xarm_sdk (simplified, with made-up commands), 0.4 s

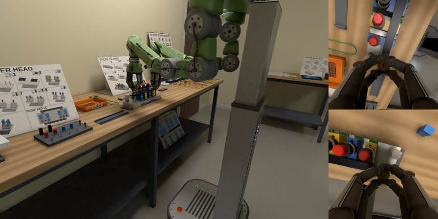R 515 -101 104, 0 0 -100, 27 -96 0, 0, tips 20 -2 145, 18 7 147, -18 3 145, -18 -3 146. L 518 115 125, 0 0 -100, -97 -24 0, 0, tips 20 2 145, 18 -3 146, -18 -3 146, -18 6 146. Base. Camera -240 965 397, 50 -79 -34, -84 -55 4
right.set_servo_cartesian([515.1, -101.5, 104.2, -179.9, -0.2, 15.5])
right.set_gripper_position(0)
right.move_thumb(19.8, -2.2, 145.4)
right.move_index(18.4, 6.7, 146.9)
right.move_middle(-18.4, 2.5, 144.8)
right.move_ring(-18.4, -3.4, 146.1)
left.set_servo_cartesian([518.1, 115.0, 125.0, -180.0, -0.2, -75.9])
left.set_gripper_position(0)
left.move_thumb(20.1, 2.4, 144.9)
left.move_index(18.4, -3.3, 146.1)
left.move_middle(-18.4, -3.2, 145.9)
left.move_ring(-18.4, 6.3, 146.3)
base.move(0.0, 0.0, 0.0)

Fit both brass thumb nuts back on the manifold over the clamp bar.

right.set_servo_cartesian([516.2, -101.4, 101.4, -179.7, 0.1, -19.3])
right.move_thumb(18.1, 7.0, 140.6)
right.move_index(18.4, -11.2, 137.3)
right.move_middle(-18.4, -10.9, 137.2)
right.move_ring(-18.4, 13.0, 137.3)
left.set_servo_cartesian([518.5, 115.8, 125.0, -180.1, -0.2, -75.9])
left.set_gripper_position(3)
left.move_thumb(18.1, -6.0, 140.6)
left.move_index(18.4, 12.4, 137.9)
left.move_middle(-18.4, 11.6, 138.2)
left.move_ring(-18.4, -11.0, 137.6)
base.move(0.0, 0.1, 0.0)
